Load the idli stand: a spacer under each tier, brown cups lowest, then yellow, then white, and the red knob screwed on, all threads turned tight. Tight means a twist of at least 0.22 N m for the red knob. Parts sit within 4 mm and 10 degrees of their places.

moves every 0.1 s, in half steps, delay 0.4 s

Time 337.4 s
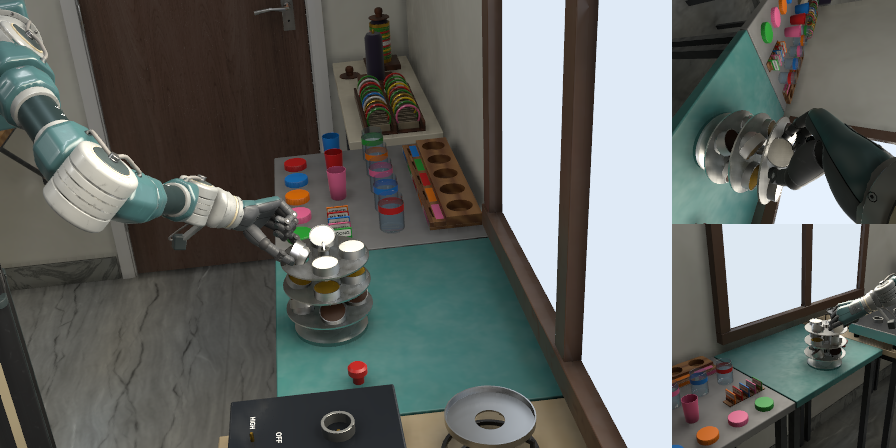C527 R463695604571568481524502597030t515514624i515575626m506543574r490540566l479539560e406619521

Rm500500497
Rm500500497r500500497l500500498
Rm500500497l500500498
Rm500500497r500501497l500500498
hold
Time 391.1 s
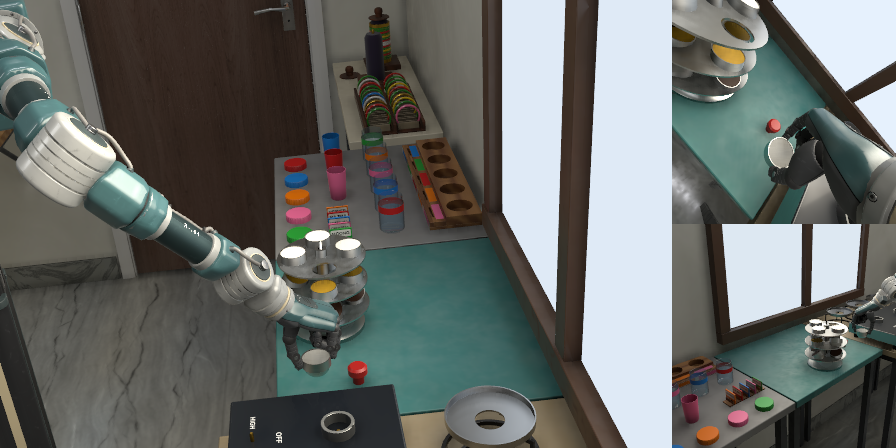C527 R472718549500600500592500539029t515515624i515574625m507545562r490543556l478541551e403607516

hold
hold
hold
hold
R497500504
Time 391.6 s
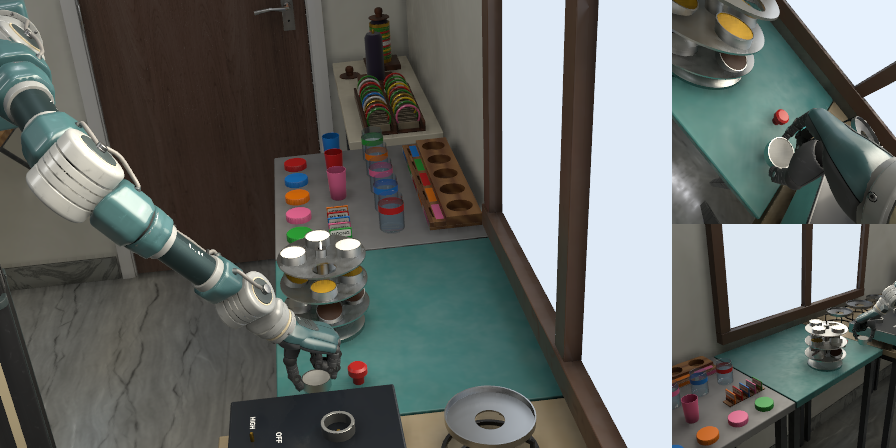C527 R472725547500600500591500540029t515515624i515574625m507545562r490543556l478541551e403612517

R496504502502500499500
R496510502503498501500
R496510500505500502500
R498508501505500502500
R496510500
R496510502503500501500
R495512503
R496508502
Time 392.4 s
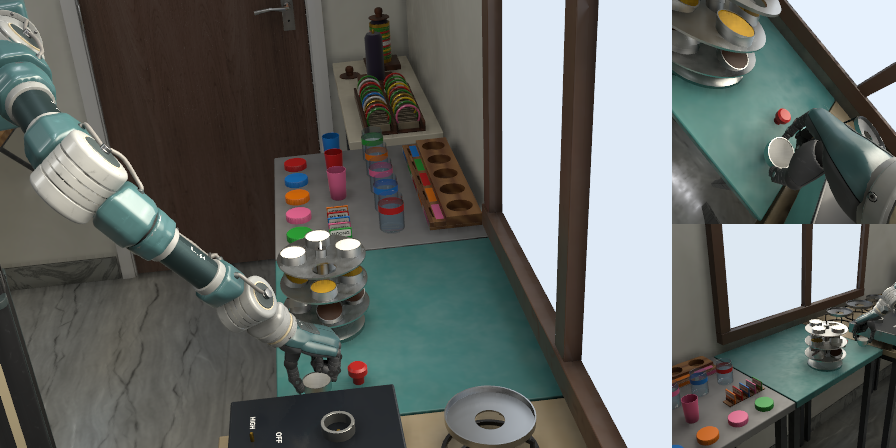C527 R472726548500600502591499541029t515515624i515574625m507545562r490543556l478541551e404613518

R495510503
R495510503
R496510502
R496498502
hold
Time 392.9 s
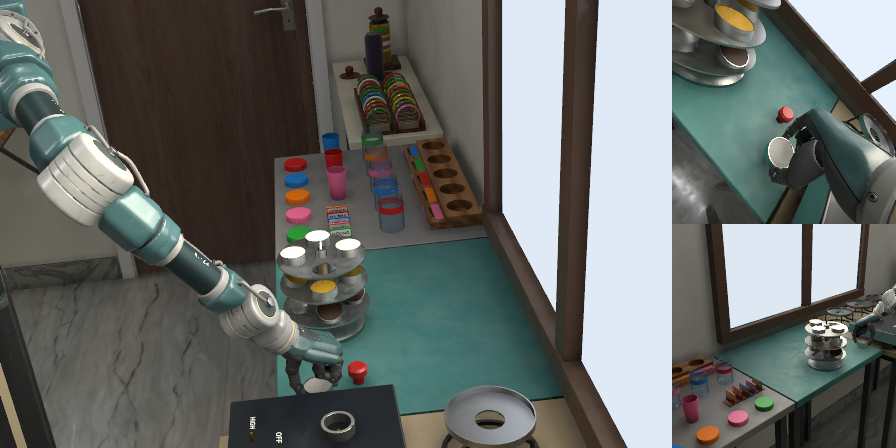C527 R472729548499600505591500541029t515515624i515574625m507545562r490543556l478541551e405615520

hold
hold
hold
hold
hold
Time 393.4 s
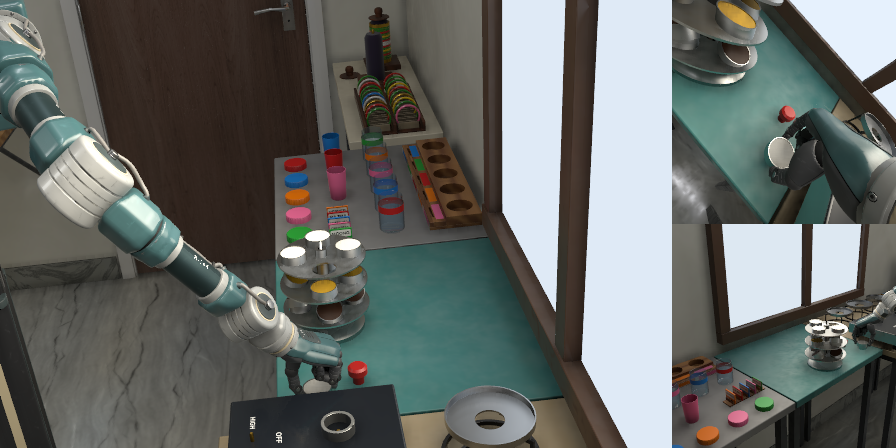C527 R472730548499600505591499541029t514515624i515573625m507545562r490543556l478541551e405616520

Rt501509499i501491499
Rt500503500i500497500
Rt500499500i500501500
Rt500499500i500501500
Rt500498500i500502500
Rt500498500i500502500
Rt500495500i500507500m500499502r500499501l500499501
R496498502i500507500m500499506r500499502l501498503
Rt500498500r500498506l500498505
Rm500500506r500499504
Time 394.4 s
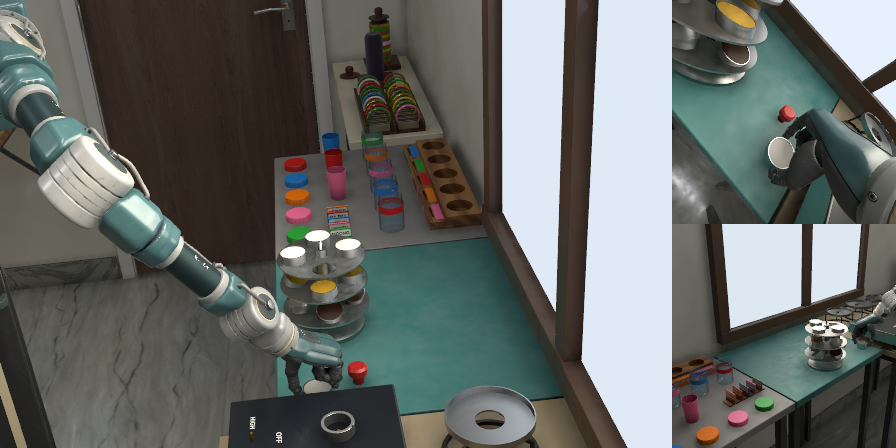C527 R472730548499600505591499541033t514513624i515576625m507545562r490543556l478541551e405616520

Rt501501500m500500506r500499507l500500502
Rr500499505l501500502
Rm500499503r500499504
hold
Rm500500501l500500502
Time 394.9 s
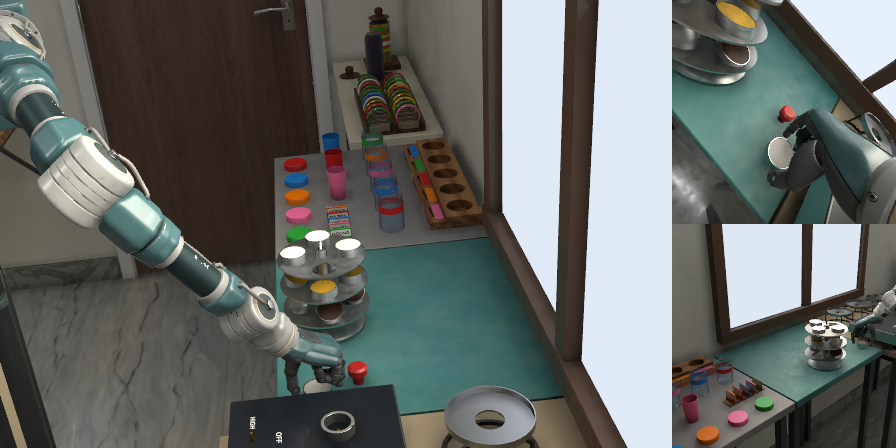C527 R472730548499600505591500541039t514509624i515583625m507544569r490541561l478539556e405616520

hold
Rl500500502
hold
R496488502
R496470502
R498450505
R497440508
R498436513
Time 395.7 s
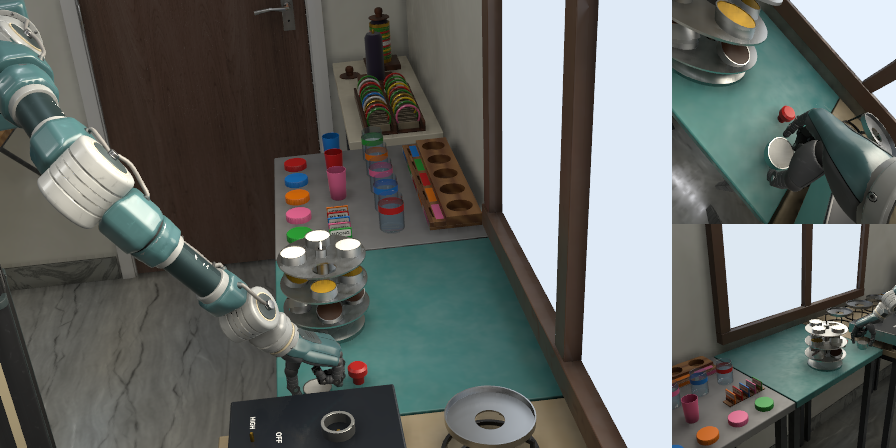C527 R472730548499600505591500541038t515510624i515583625m507544574r490540566l479539560e405616520

R496434518501500502500
R497436524501502502500
R498438530
R497440533503502501500
R498434544e496462493
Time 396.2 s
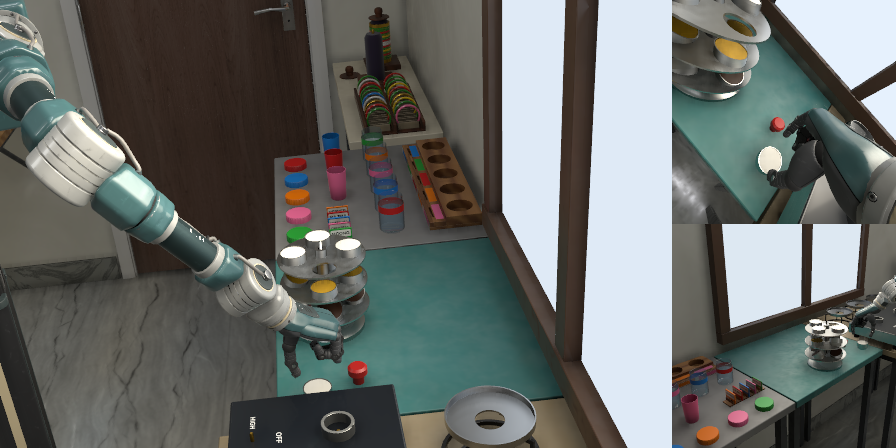C527 R472717550499600504591499541038t515510624i515583625m507544574r490540566l479539560e405606517

R500424568503502501500e486478491
R497422594504502503500e486496494
R497428610504504503500
R499442618504504503500
R502452623505502502500
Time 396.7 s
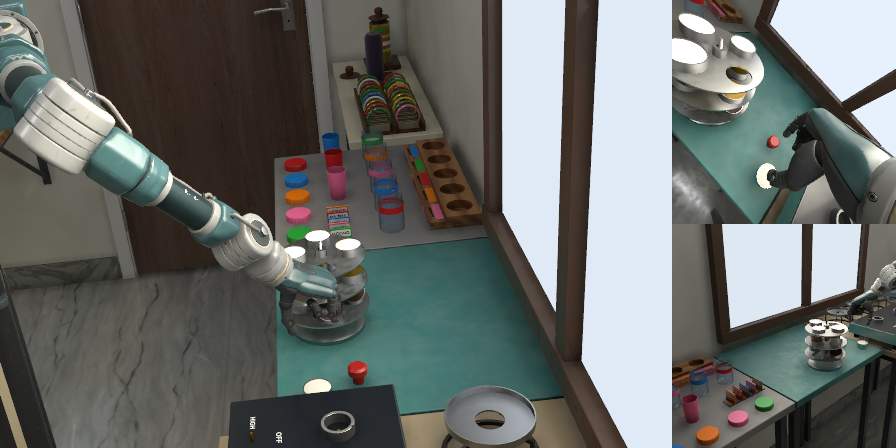C527 R472701558498600506592499539038t515510624i515583625m507544574r490540566l479539560e404594515

R501464626505502502500
R499472627
R497482624503504501500
R499490614
R496498592503502501500e541534544
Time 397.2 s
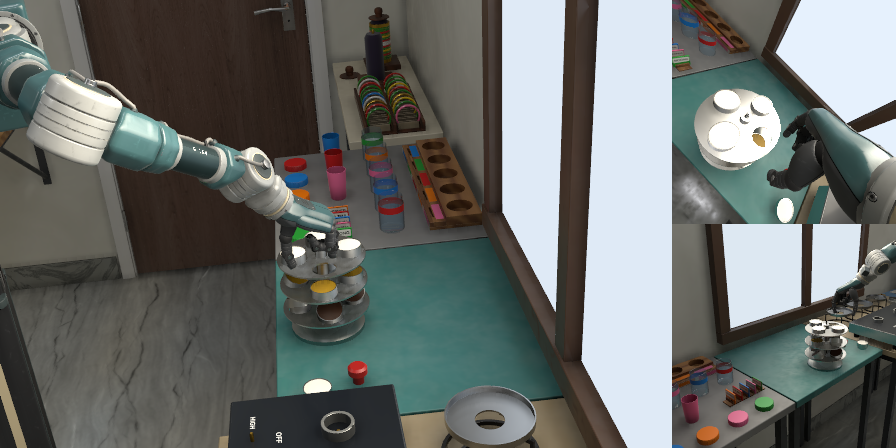C527 R473686586496599510593500537038t515510624i515583625m507544574r490540566l479539560e407593517

R498504564e524534528
R495508534e515522519
R499504519e511504512
R497502508502500499500e505500504
hold
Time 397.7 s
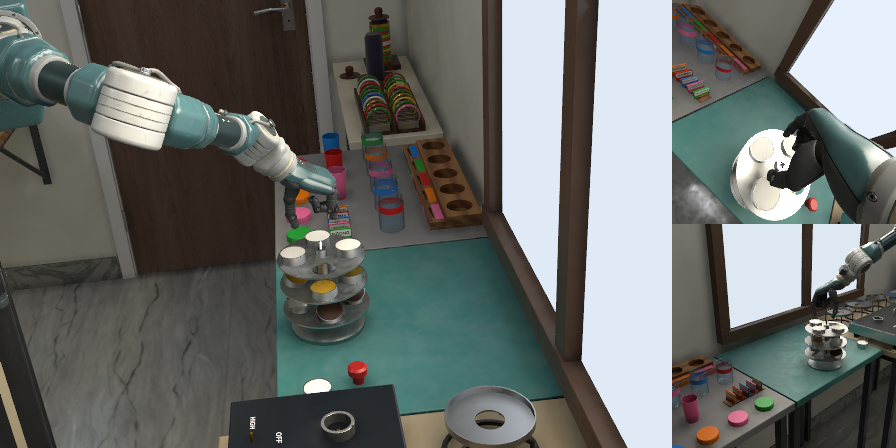C527 R473683614495599512594501535038t515510624i515583625m507544574r490540566l479539560e423596530

hold
hold
hold
hold
R499512503
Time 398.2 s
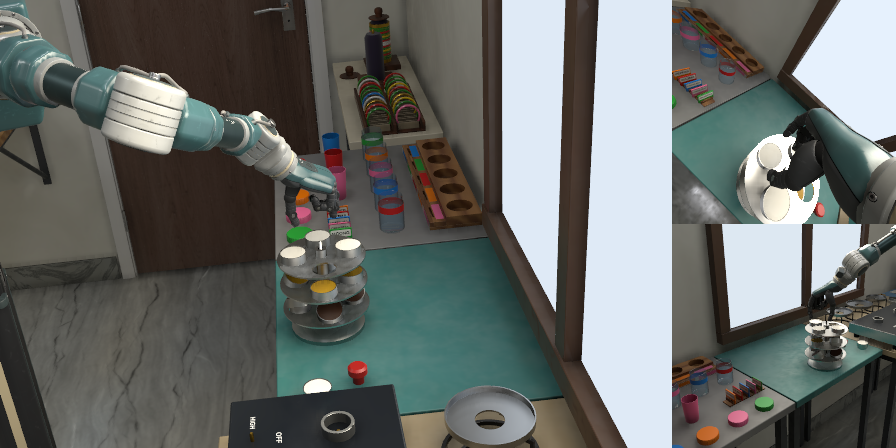C527 R473684617495599513594500535038t515510624i515583625m507544574r490540566l479539560e425598533

R502526504
R500534504
R500532504
R497528504
R497524504
R496518502
R496514502
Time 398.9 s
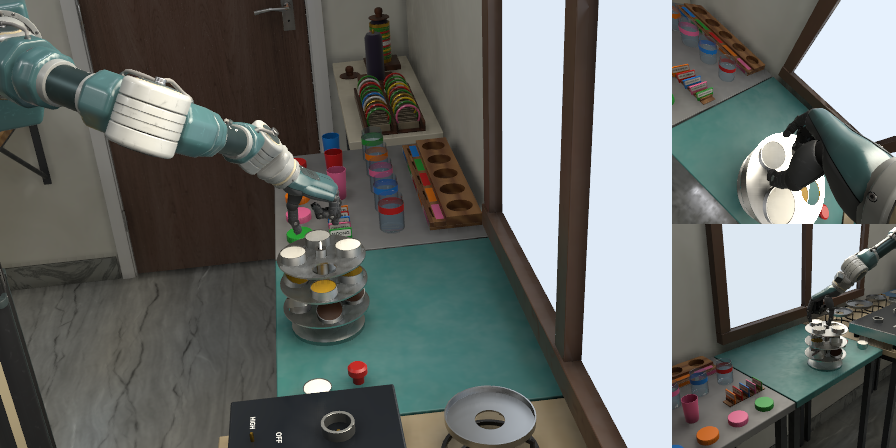C527 R474689617495599513594500535038t515510624i515583625m507544574r490540566l479539560e426600535

hold
hold
hold
R498500501t500503500i500497500
Rt500505500i500495500
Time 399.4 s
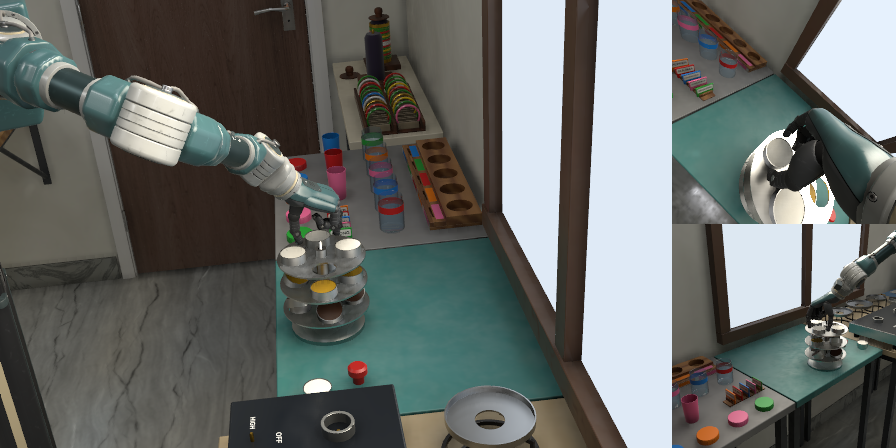C527 R474694618495599513594500535038t515510624i515583625m507544574r490540566l479539560e427604536

Rt500505500
Rt500504500i500495500
Rt499504500i500495500
Rt500504500i500495500
Rt500501500i500498500
Rt501506500i501494499m500500498r500500499l500500499
Rt501510499i502489498m500500497r500500497l501500497
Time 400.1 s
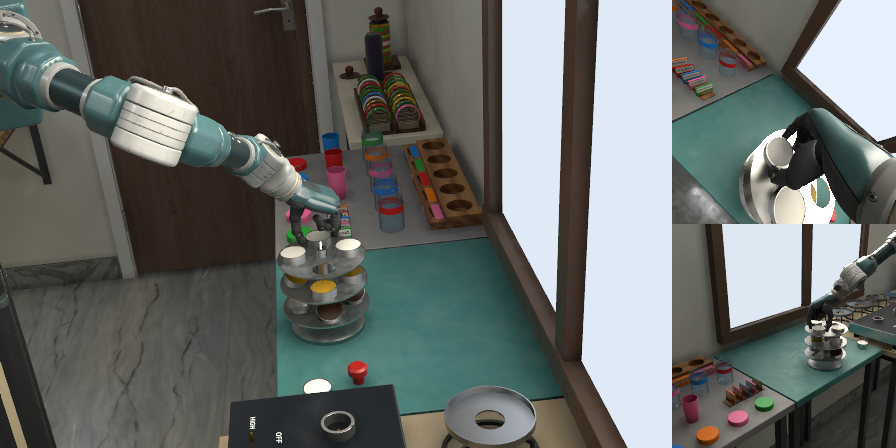C527 R474695617495599513594500535031t515515624i515578625m507544574r490540566l479539560e427604536

Rt501511499m500500497
Rt501513498i501488498m500500497r500500497l501501497
Rm500500497r500500497l501500497
Rm500500497
Rm500500497r500500497l500500498
hold
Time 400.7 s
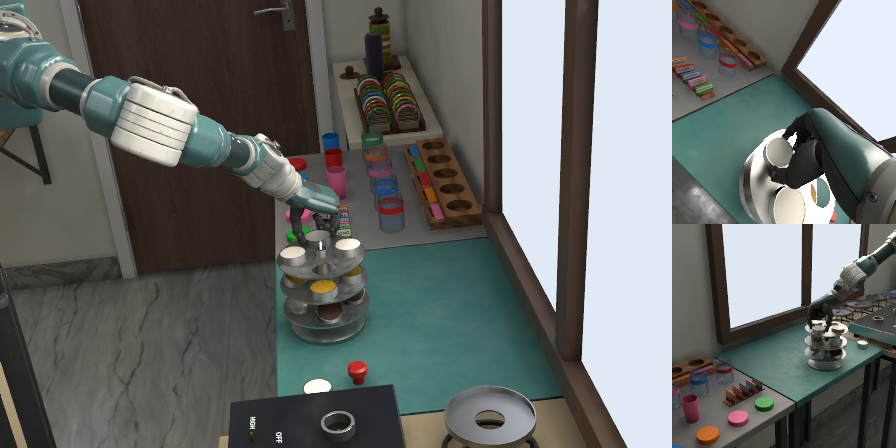C527 R474695618495599513594500535029t515516624i516575625m507544571r490540563l479539557e427604536

Rm500500497r500501497l500500498
hold
Rm500500497l500501498
hold
Rm500501498r499501499
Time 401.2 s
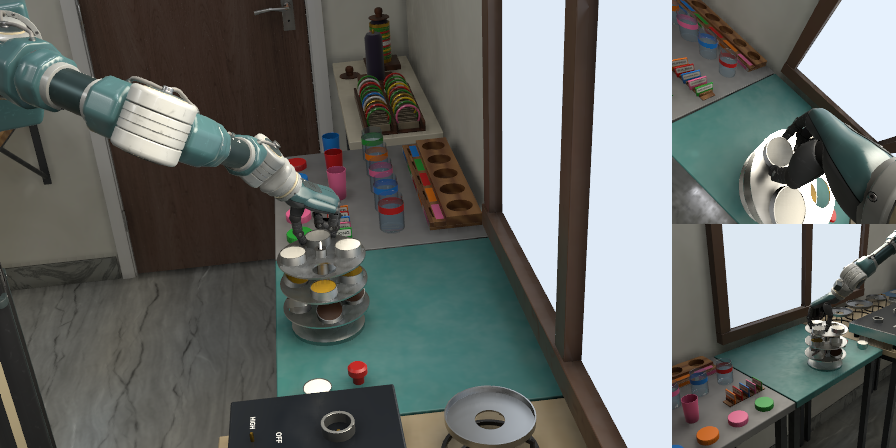C527 R474695618495599513594500535028t515516624i515575625m507544567r491540559l479540554e427604536

R496496502
R496492502r499501499l500501499
R498486501
R498482501
R496478502r500502499
R496476502
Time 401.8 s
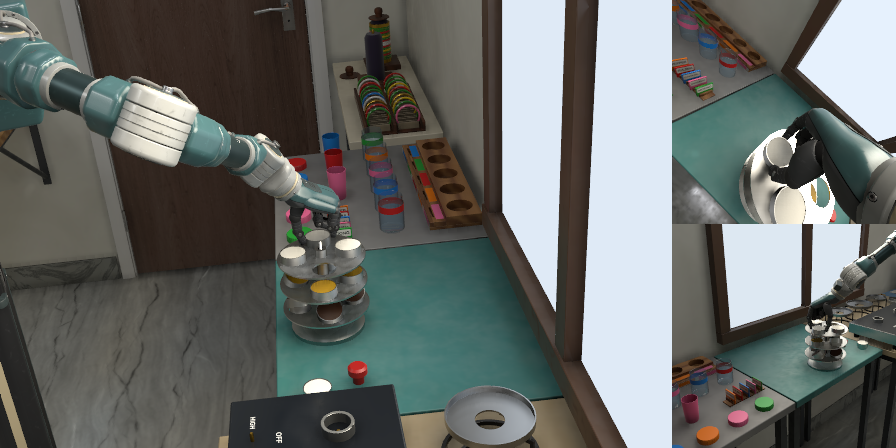C527 R474695618495599513594500535028t515516624i515575625m507545563r490541557l479541551e427604536

R497472504
R499472503500502500500
R506474511
R516478521499502498500e516484518
R529486539499502498500e528490537
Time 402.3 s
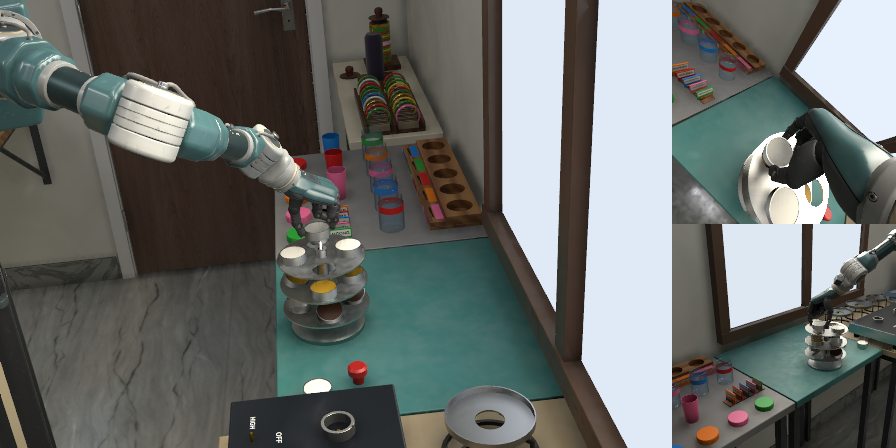C527 R474690618495599513594500535028t515516624i515575625m507545563r490543555l478542551e426602535

R541494553500504500500
R552500565500506500500
R557502570500508500500
R560502572499508498500
R560502572499508498500e537510587
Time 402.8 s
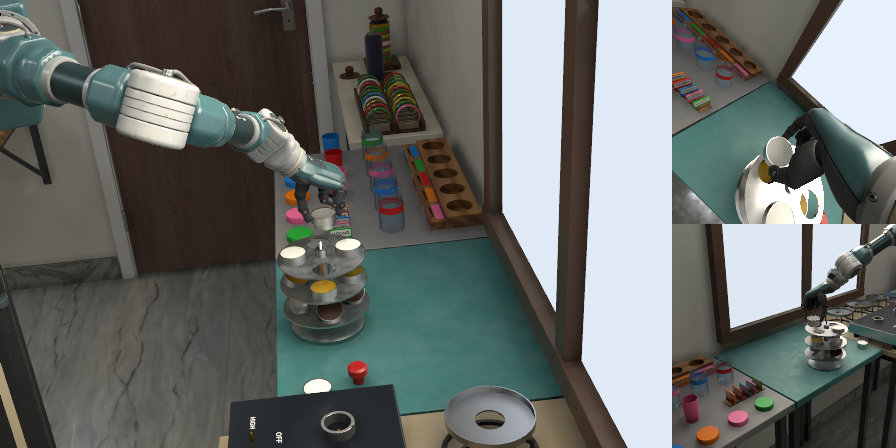C527 R478685623496599513594499533028t515516624i515575625m507545563r490543555l478542551e429599538

R561500574499508498500e534506591
R561500574501510497500e529506593
R557508570501508497500
R550520562500508500500
R539536548500506500500
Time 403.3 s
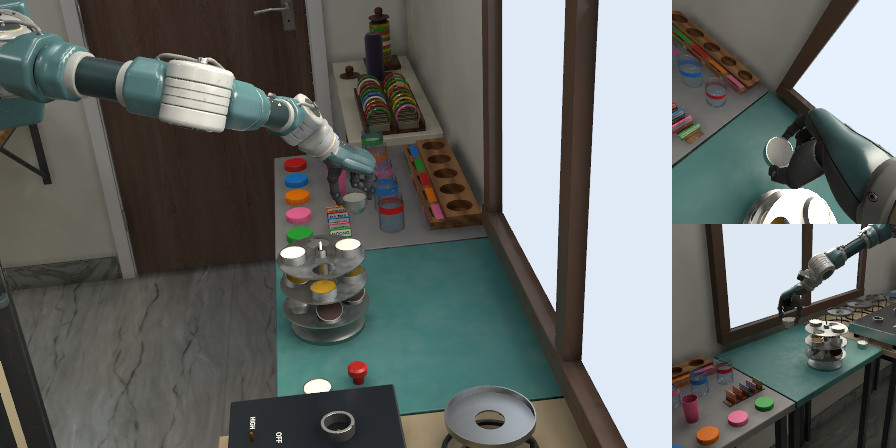C527 R493686640496599513596500527028t515516624i515575625m507545563r490543555l478542551e439602557

R528548535501506497500
R513552520
R505546509
R499530503500502500500
hold
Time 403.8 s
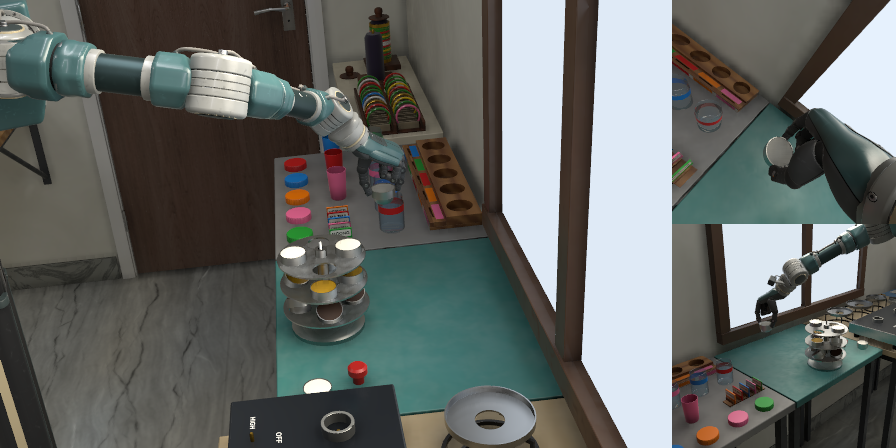C527 R507692655497599513598501521028t515516624i515575625m507545563r490543555l478542551e444606579

hold
hold
R497498499
hold
R497502499
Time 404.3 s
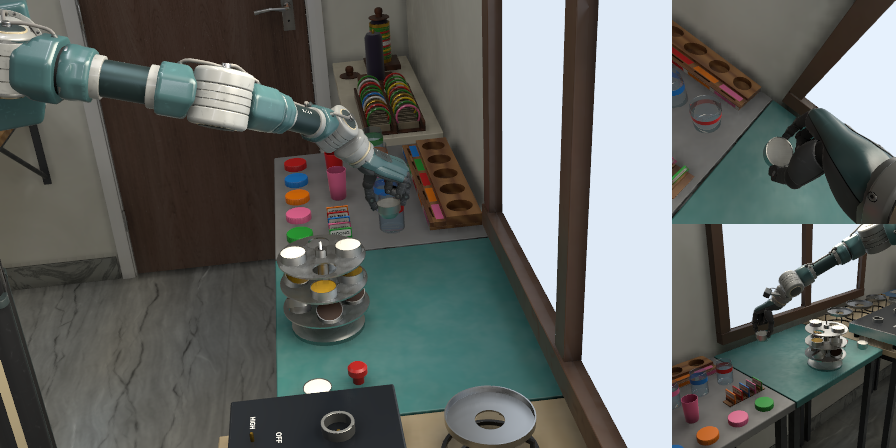C527 R508700657497599514598500519028t515516624i515575625m507545563r490543555l478542551e442613585

R496514500e501512506
R496530502e501530506
R496544502e500548504
R496554502e498558505
R496560500e497560506
R496552500e498554505
R496544502e500548504
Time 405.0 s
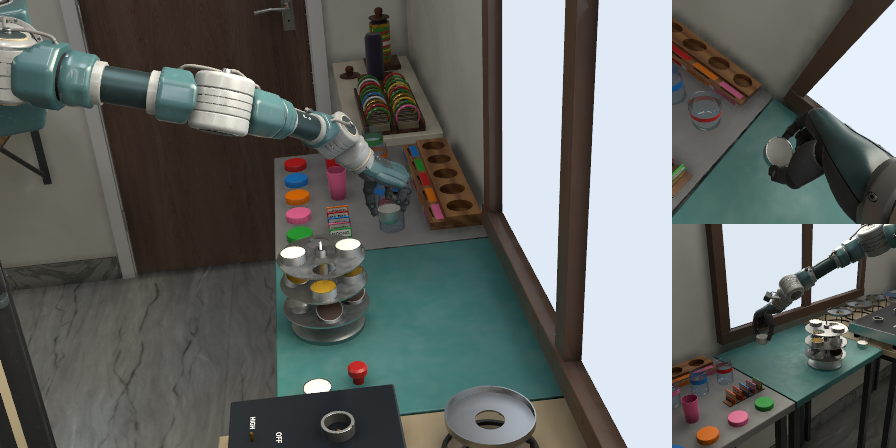C527 R508705657497599513598500519028t515516624i515575625m507545563r490543555l478542551e443615586

R496542502e500548504
R496544502e499548503
R498536501e500544500
R498524501e502534499
R497510499
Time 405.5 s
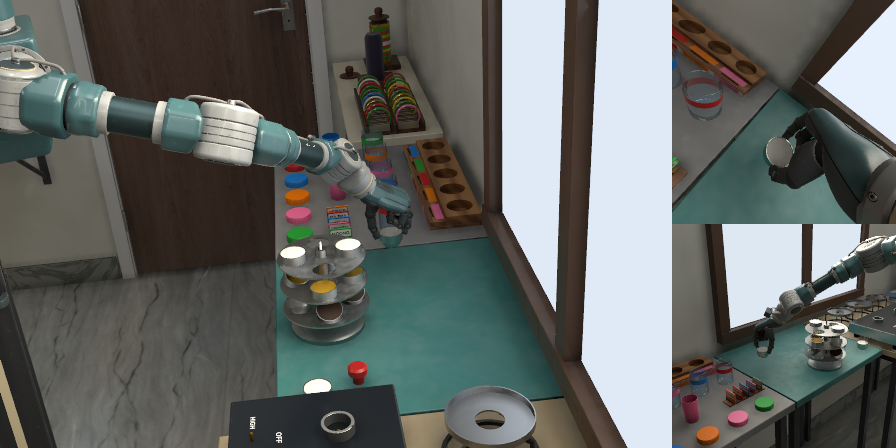C527 R508718657497599513598500519028t515516624i515575625m507545563r490543555l478542551e442629586

hold
hold
hold
hold
hold
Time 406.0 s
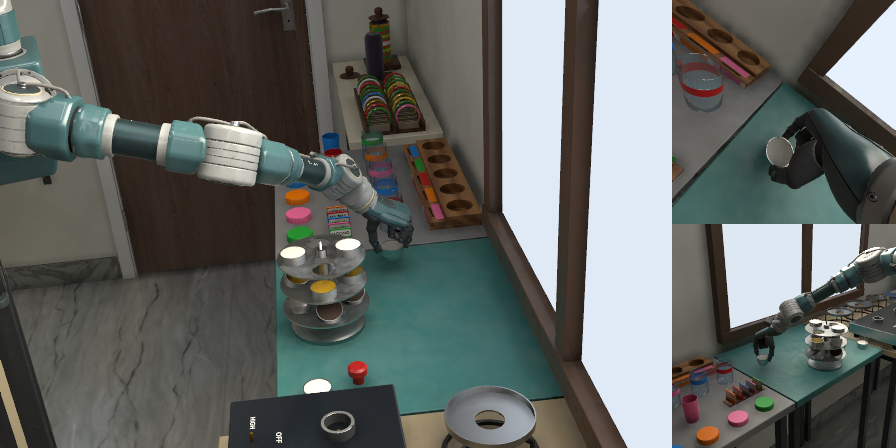C527 R509725657497599514598500519028t515516624i515575625m507545563r490543555l478542551e443638586

R496502502
R496506500
R496510500
R496510500501500502500
R496510502
R496508502
R496510502
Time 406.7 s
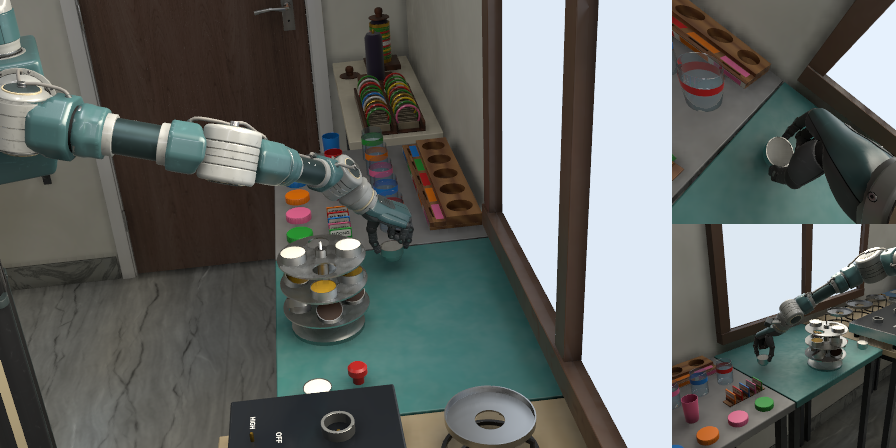C527 R508726657497599514598500519028t515516624i515575625m507545563r490543555l478542551e442638586

R496510500
R496510500
R496510500
hold
R496498500
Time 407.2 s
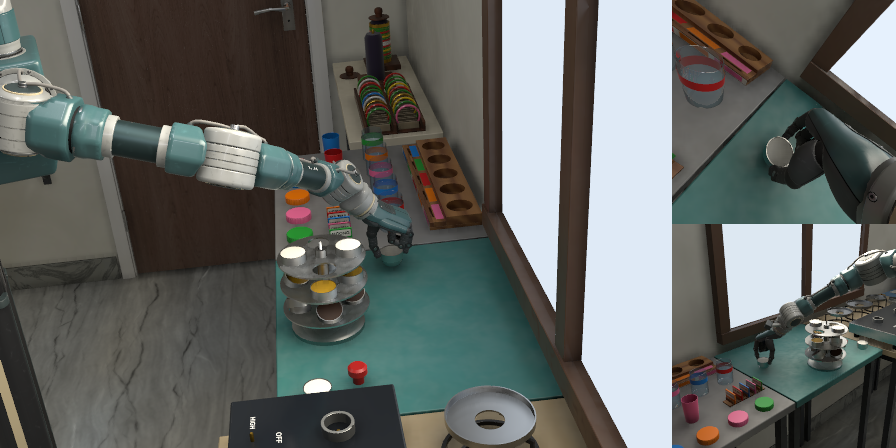C527 R508729657496599514598501519028t515516624i515575625m507545563r490543555l478542551e442640587

hold
hold
hold
hold
hold
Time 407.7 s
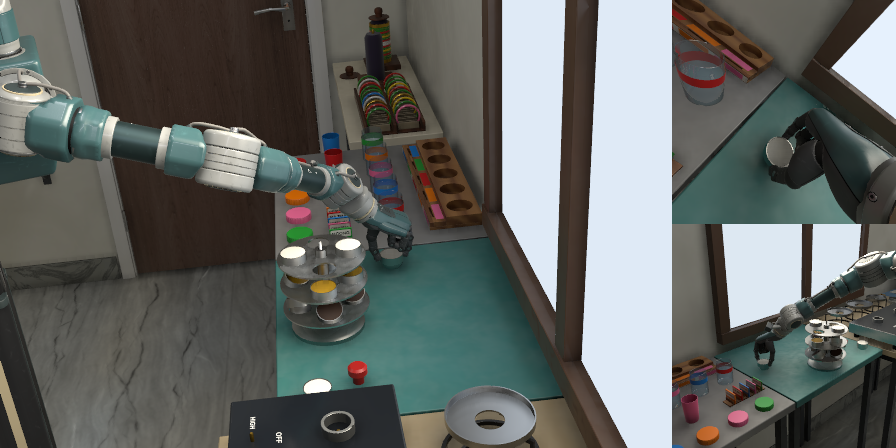C527 R508730657496599514598501519028t515516624i515575625m507545563r490543555l478542551e442641587

hold
Rt500509499i501491499
Rt500503500i500497500
R497498499t500499500i500501500
Rt500499500i500501500
Rt500498500i500502500
Rt500498500i500502500
R496498502t500495500i500506500m500499502r500499501l500499501
Rm500499506r500499502l501497503
Rt500497500m500498507r500498506l500499504
Rm500499507r500499504l500499503
Rm500500506r500499506l500500506
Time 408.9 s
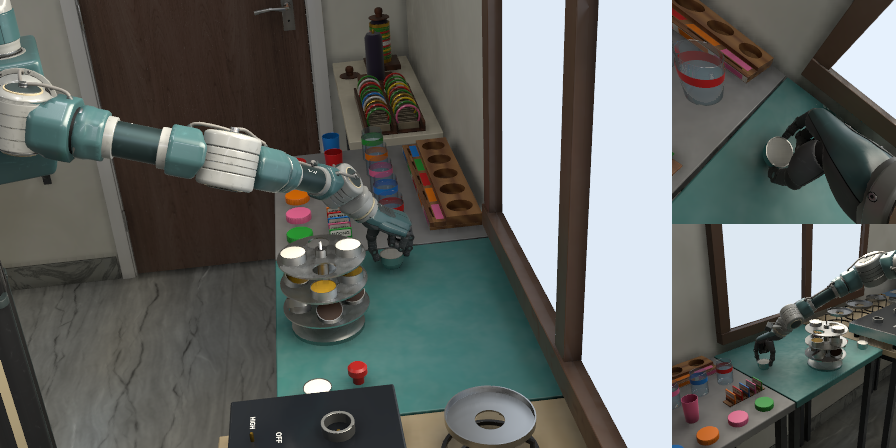C527 R508730656496599514598501519033t515513624i515578625m507545563r490543555l478541551e442641587

Rr500499505
Rr500499505
Rr500500502
Rr500500501l501500501
hold
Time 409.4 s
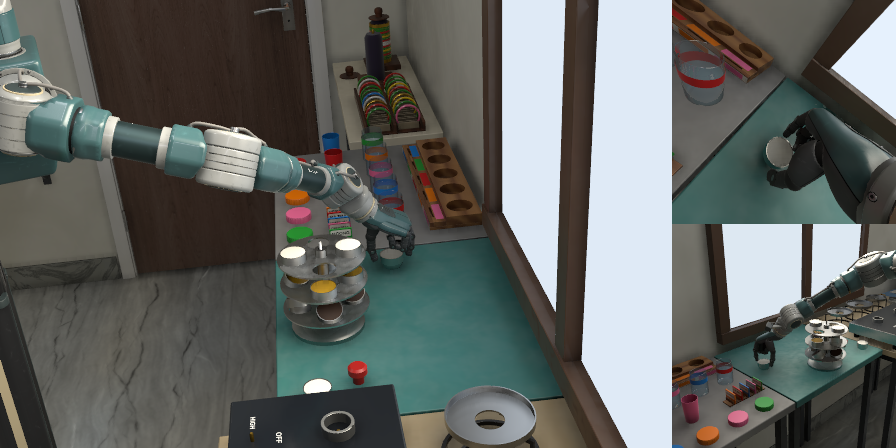C527 R508730657496599514598501519038t515510624i515583625m507543573r490541563l478539557e442641587

hold
R496480497501500497500
R495456496501496497500t500503500i501497500
R493424488501484497500t500508500i501492500
R488406481500466500500t500512500i500489500
R481394469500452500500t500502500i500498500e504424426
R474396459501442502500t500499500i500499500
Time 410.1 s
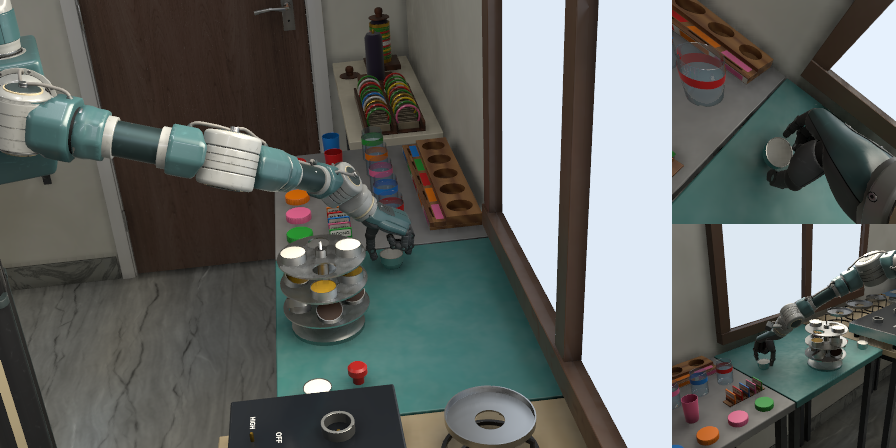C527 R508728656497599514598500519038t515510624i515583625m507543574r490540566l479539560e442640586

R467406450501438502500t500502500i500497500
R462418445501436502500
R458430441499434503500t500505500
R453438437501432502500t500502500i500497500
R449448429501432502500t500506499i501493499m500500499r500500499l500500499
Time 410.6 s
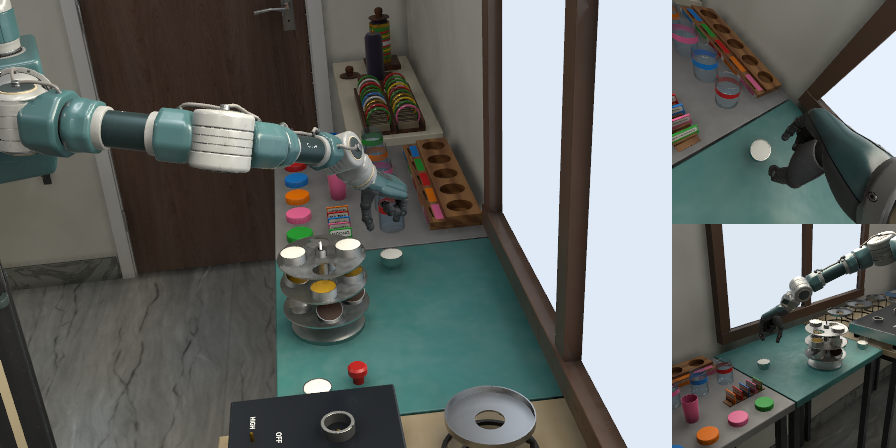C527 R504705649493599513586499551028t515516624i515576625m507543574r490540566l479539560e443625570

R446454422502432504500t499500500i500499500m500500501r500500501l500499500
R440464416500432504500t500501500i500502500r500500501l500499500
R437470411499432503500r500500501l500500501e474500455
R436482409499438503500l500501500e477500460
R438490413499446503500r500500499e475498461
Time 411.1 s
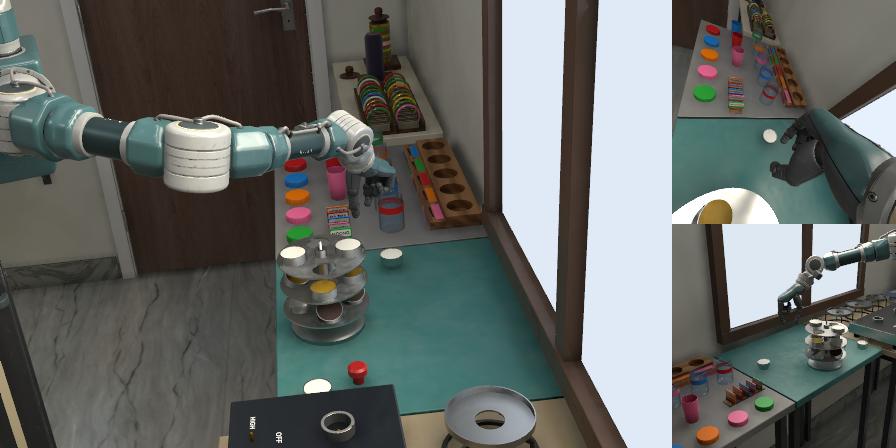C527 R494689633487599507545499589017t515523624i516568625m507543573r490540566l479539559e437623551

R449502432499460503500
R464506453499474503500
R480508474499486503500
R489506488
hold
